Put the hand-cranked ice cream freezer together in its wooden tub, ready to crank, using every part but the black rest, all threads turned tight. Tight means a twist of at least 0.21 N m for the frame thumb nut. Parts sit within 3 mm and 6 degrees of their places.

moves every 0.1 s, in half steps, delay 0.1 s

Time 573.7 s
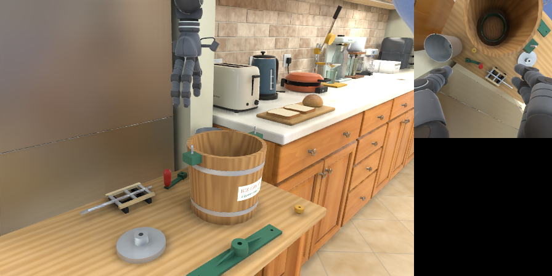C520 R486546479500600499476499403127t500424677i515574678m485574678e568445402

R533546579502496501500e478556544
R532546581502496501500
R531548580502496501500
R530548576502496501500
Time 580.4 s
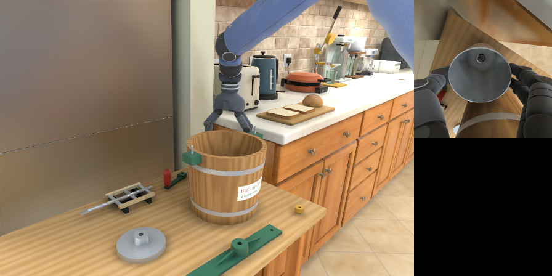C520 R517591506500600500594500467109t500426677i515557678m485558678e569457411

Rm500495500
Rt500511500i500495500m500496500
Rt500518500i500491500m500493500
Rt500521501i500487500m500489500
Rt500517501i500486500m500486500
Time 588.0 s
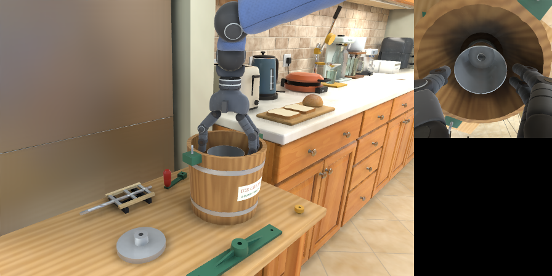C520 R514578456500600500594500467126t500422676i515571678m485570678e605454405

R501444498
R501468498
hold
hold
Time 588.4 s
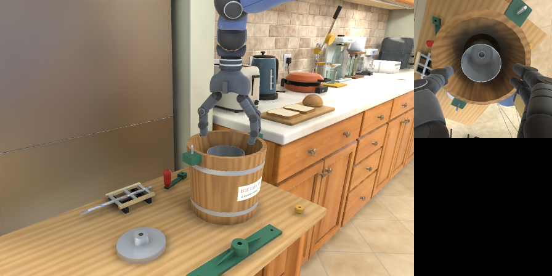C520 R514567456500600500594500467122t500427676i515572678m485571678e605448400

hold
R491478496t500504500i500496500m500496500
R477458492500498500500t500512500i500488500m500488500
R450456487i500488500
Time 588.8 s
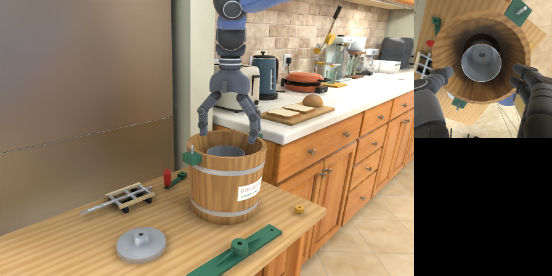C520 R513566456500600500594500467121t500427676i515571678m485570678e604448400

R424464484500496500500t500509500i500488500m500488500
R408480482500496500500t500505500i500488500m500488500
R400494480499496502500t500504500i500488500m500488500
R398502479501496502500t500506500i500488500m500488500
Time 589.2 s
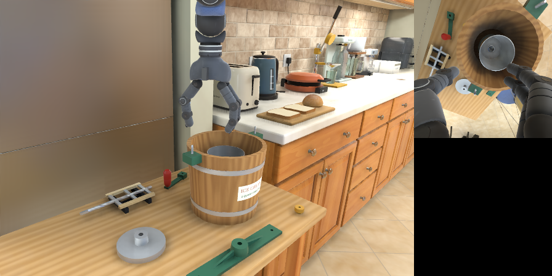C520 R495559453501600500595499469092t500440676i515554678m485554678e587443399

R400508480501496502500t500508500i500488500m500488500e419522524
R398512479499496502500t500509500i500490500m500495500e423536533
R400518480499496502500t500510500i500495500m500495500e417532526
R402522480501496502500t500512500i500496500m500496500e413524516
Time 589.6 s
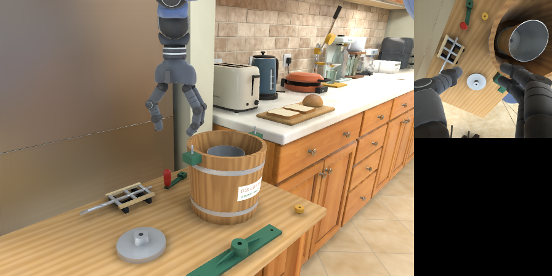C520 R475561449501600500596499472073t500447676i515542678m485543678e573446402

R402524478501496502500t500501500i500498500m500497500e417538524
R404528479499496502500t500504499i500493499m500493499e418544522
R406534481499496502500t500501500i500499500m500499500e416550521
R404538481501494502500t500507499i500497499m500496499e416552519
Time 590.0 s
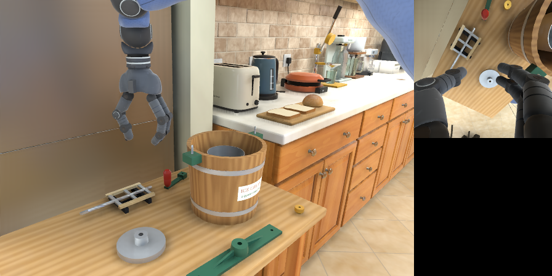C520 R453567445501600500597499475062t500454676i515538678m485539678e554452405

R408540480t500502500i500502500m500502500e413546510
R410546480501496502500t500502500i500499500m500499500e415552509
R412550481501496502500t500501501i500502501m500502501e418560512
R420558483499496502500e418558505
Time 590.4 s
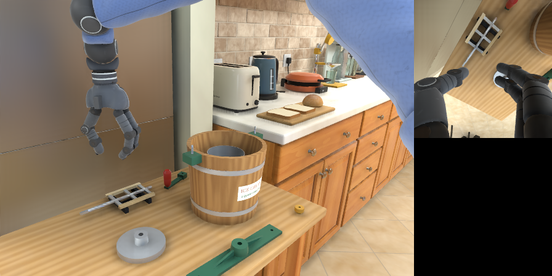C520 R432577442501600500598499478056t500459676i515537677m485537678e535461407

R425564484499496502500m500501500e422552498
R440570486501496502500i500501500
R456568488501496502500
R475558493
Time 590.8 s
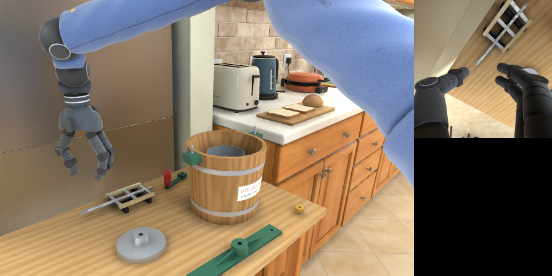C520 R416591439501600500598499481056t500460677i515538678m485538678e518471406

R488544497501498502500
R499522498
hold
hold
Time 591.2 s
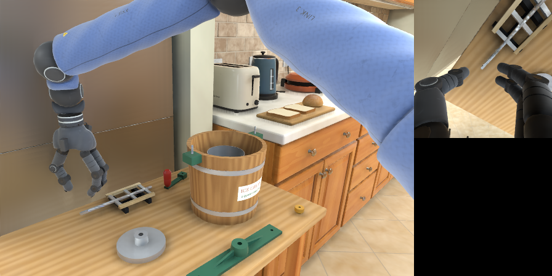C520 R412602438501600500598499483056t500460677i515538678m485538678e513477407

R501496498
hold
hold
R503524497
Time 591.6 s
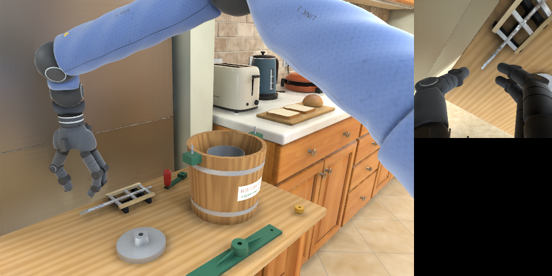C520 R412602438500600500598500483056t500460677i515538678m485538678e513477407

R505550497
R504566499e487550517
R502564499
R503554497
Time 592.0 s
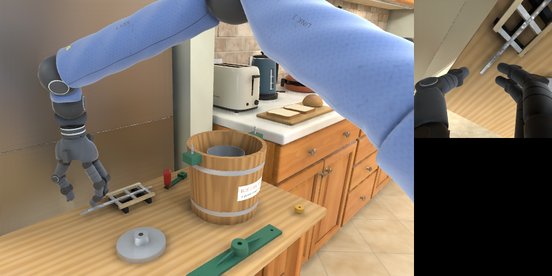C520 R412613438501600500598499483056t500460677i515538678m485538678e511484410

R501536496
R503518497
hold
hold
